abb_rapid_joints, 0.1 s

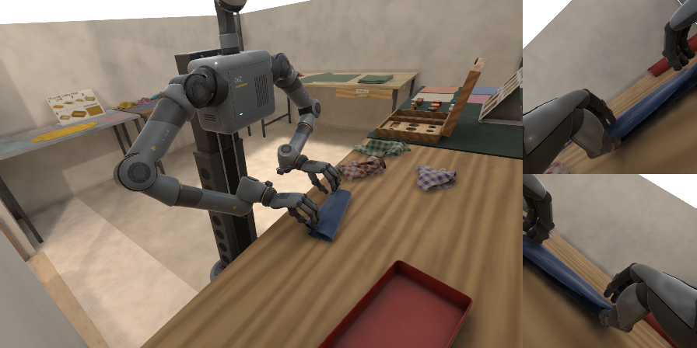R joints 5 63 -70 115 -68 -51 120, 420 -133 843, 57 13 -81, 79 18 59, 22, tips 17 27 123, 25 66 125, 6 66 125, -14 66 121. L joints 11 45 -83 112 -60 -76 109, 393 64 842, 59 -1 -81, -81 0 -59, 23, tips 17 -27 123, 25 -66 125, 6 -66 124, -14 -66 121. Torso joints 706. Base. Camera 749 -716 1379, -58 66 -47, 78 61 -11
T_ROB_R: MoveAbsJ [4.8,63.2,-70.0,114.6,-68.2,-50.6,119.8], vmax, fine, tool0;
T_ROB_R: g_MoveTo 22.4;
T_ROB_R: Set_thumb [16.7,27.2,123.3];
T_ROB_R: Set_index [25.2,66.1,124.6];
T_ROB_R: Set_middle [5.6,66.2,125.1];
T_ROB_R: Set_ring [-14.3,66.3,120.8];
T_ROB_L: MoveAbsJ [10.6,45.1,-82.7,112.4,-60.3,-76.2,108.8], vmax, fine, tool0;
T_ROB_L: g_MoveTo 22.9;
T_ROB_L: Set_thumb [17.0,-26.9,123.3];
T_ROB_L: Set_index [25.3,-66.2,124.7];
T_ROB_L: Set_middle [5.6,-66.4,124.3];
T_ROB_L: Set_ring [-14.3,-66.4,121.1];
Set_torso [706.3];
Set_base [0.0,0.0,0.0];

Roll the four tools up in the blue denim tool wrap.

T_ROB_R: MoveAbsJ [5.3,64.8,-71.2,116.5,-65.8,-50.2,118.7], vmax, fine, tool0;
T_ROB_R: g_MoveTo 23.0;
T_ROB_R: Set_thumb [16.7,26.3,123.9];
T_ROB_R: Set_index [25.3,66.0,124.6];
T_ROB_R: Set_middle [5.6,67.0,125.0];
T_ROB_R: Set_ring [-14.5,66.7,121.0];
T_ROB_L: MoveAbsJ [10.3,46.5,-83.0,114.6,-58.9,-74.9,107.6], vmax, fine, tool0;
T_ROB_L: Set_thumb [17.2,-27.2,123.4];
T_ROB_L: Set_index [25.3,-66.1,124.8];
T_ROB_L: Set_middle [5.6,-67.1,124.7];
T_ROB_L: Set_ring [-14.5,-66.5,121.1];
